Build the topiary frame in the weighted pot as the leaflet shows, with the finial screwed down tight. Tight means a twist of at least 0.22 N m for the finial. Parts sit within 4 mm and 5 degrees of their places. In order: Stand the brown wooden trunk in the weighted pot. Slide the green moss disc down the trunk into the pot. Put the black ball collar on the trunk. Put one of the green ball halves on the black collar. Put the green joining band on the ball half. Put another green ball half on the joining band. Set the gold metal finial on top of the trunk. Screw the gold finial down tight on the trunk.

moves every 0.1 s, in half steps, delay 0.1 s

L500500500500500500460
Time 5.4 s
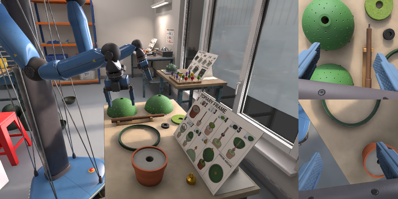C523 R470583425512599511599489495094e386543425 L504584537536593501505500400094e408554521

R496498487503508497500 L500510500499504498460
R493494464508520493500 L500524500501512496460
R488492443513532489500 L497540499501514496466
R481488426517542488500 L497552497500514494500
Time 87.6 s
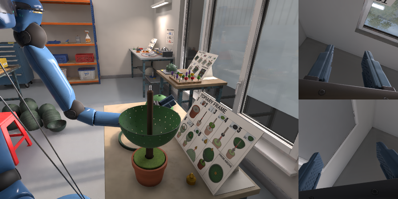C523 R501565266568440458546490588094e396602337 L534586450584446501503506600051e407597443

R488498441552492505500 L527506506444520522500
R492498467528498504500 L513502502470510512500
hold
R499500498502500499500 L500500500500500500500
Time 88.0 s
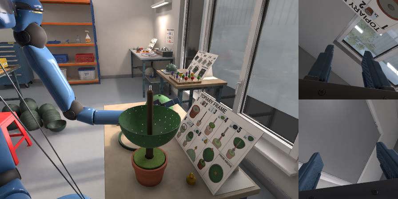C523 R499565256572457445542464583094e395602338 L539587451591459506512540591051e407598442

R500500500 L501500502500500500500
hold
L500498500
B499505500
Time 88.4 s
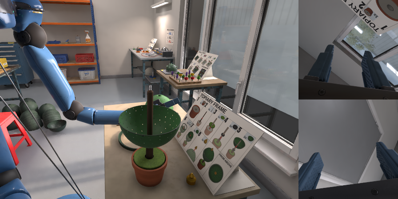C523 R499565256572457445542463583094e395602338 L539587451591459506512540591051e407598442

B498515500
B496525501
B495533501
B493541502
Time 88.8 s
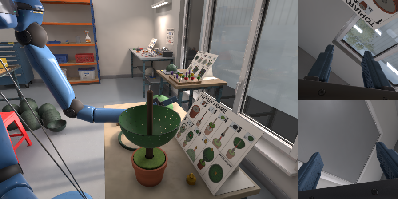C523 R497566263572458445541463583094e393602343 L536587458591459507511540591051e405598448

B492548502
B492552501
B492554501
B491555502
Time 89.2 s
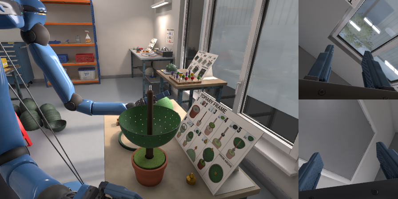C523 R489565284572457446541463583094e386602363 L528587480591459507511540591051e397598467

B491553502
B492550502
B493545502
B494538501
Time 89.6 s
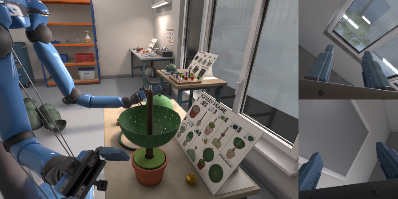C523 R481565308573457446541463584094e378602386 L519587504591459508511540591051e388598490

B495530501
B497521501
B499511500
hold
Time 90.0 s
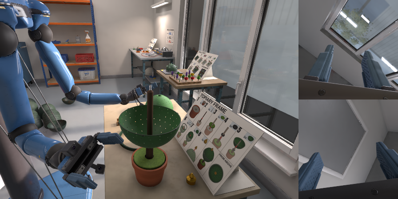C523 R477564320573457446540463584094e373602399 L514587516591459508510540591051e383598503

hold
hold
hold
hold
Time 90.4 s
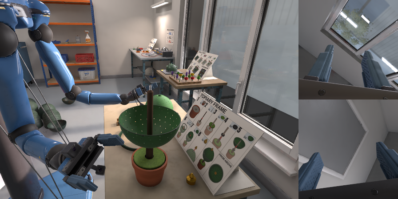C523 R478565319573458446540463584094e372602400 L515587515591459508510540591051e383598504

hold
hold
hold
R508510498520496502500 L504512492484506509500
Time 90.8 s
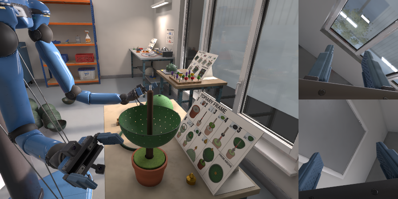C523 R477565319573457446540463584094e372602400 L515587515591459508510540591051e383598504

R517520501540490506500 L507528489466514519500
R516526503554490506500 L507538483453518525500
R510534505564490505500 L508544479446518529500
R506530506553494502500 L506538479455514525500
